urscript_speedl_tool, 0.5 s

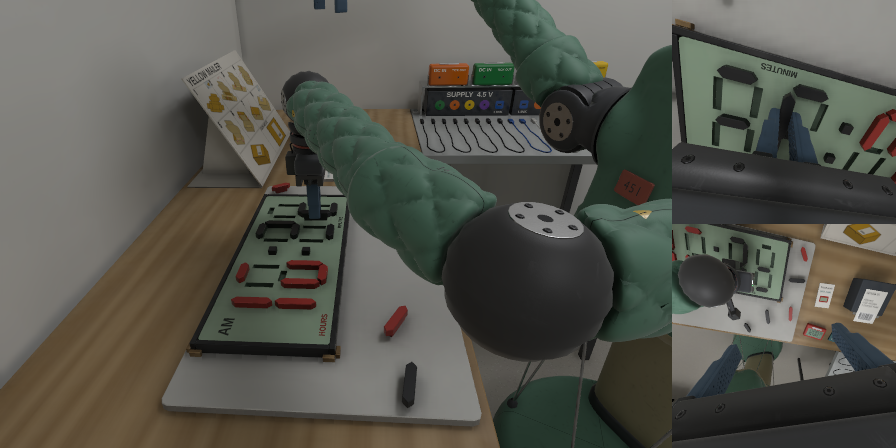R -13 41 867, 0 100 0, -33 0 94, 110. L -51 383 725, 1 100 0, -5 0 -100, 13. Camera 450, -1 50 87, 100 3 0

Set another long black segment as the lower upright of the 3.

speedl(in_tool([0.000, 0.000, 0.000, 0.00, 0.00, 0.00]), a=5) # right
rq_move(0) # right
speedl(in_tool([-0.001, 0.001, 0.001, 0.00, -0.01, 0.03]), a=5) # left
rq_move(255) # left
